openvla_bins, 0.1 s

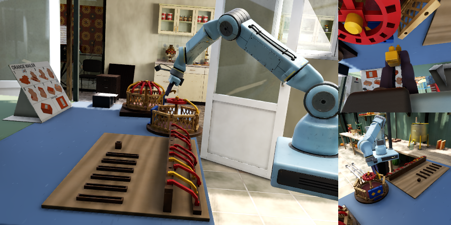R -9 -93 1402, -45 88 16, 7 22 -97, 9. Base. Camera 393, 7 -97 -21

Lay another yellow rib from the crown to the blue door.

126 125 139 128 150 133 0 128 128 128
